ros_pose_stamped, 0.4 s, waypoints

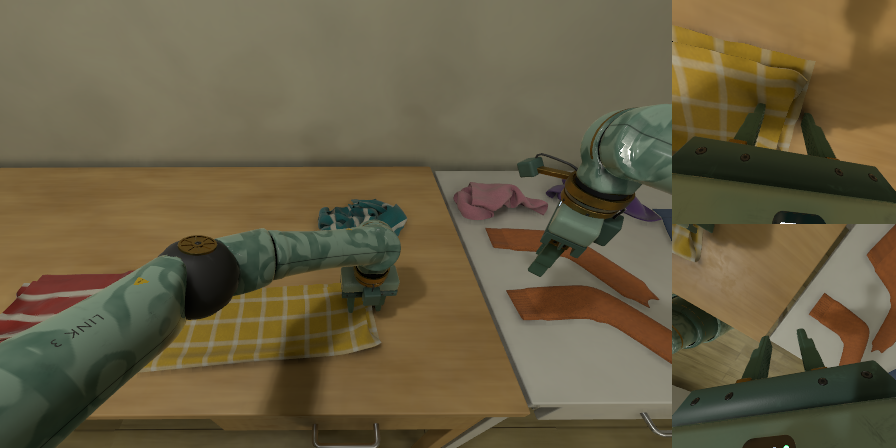R 432 -334 1032, 0 0 -100, 76 -65 1, 36. L 473 -64 813, 0 2 -100, 7 -100 -2, 51. Base. Head 0 45. Camera 135 0 1409, 71 0 -71, 0 -100 0
right_pose: {position: {x: 0.4323, y: -0.3345, z: 1.0322}, orientation: {x: 0.909, y: 0.418, z: 0.001, w: 0.003}}
right_gripper: {position: 0.0359}
left_pose: {position: {x: 0.4730, y: -0.0635, z: 0.8131}, orientation: {x: -0.999, y: -0.036, z: 0.000, w: 0.012}}
left_gripper: {position: 0.0509}
base: {forward: 0.0000, left: 0.0000, turn_left: 0.000}
head: {pan: 0.000, tilt: 0.784}

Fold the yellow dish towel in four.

right_pose: {position: {x: 0.4333, y: -0.3347, z: 1.0317}, orientation: {x: 0.909, y: 0.418, z: 0.001, w: 0.002}}
right_gripper: {position: 0.0366}
left_pose: {position: {x: 0.4731, y: -0.0632, z: 0.8093}, orientation: {x: -0.999, y: -0.036, z: 0.001, w: 0.010}}
left_gripper: {position: 0.0507}
base: {forward: 0.0000, left: -0.0004, turn_left: 0.000}
head: {pan: -0.001, tilt: 0.785}
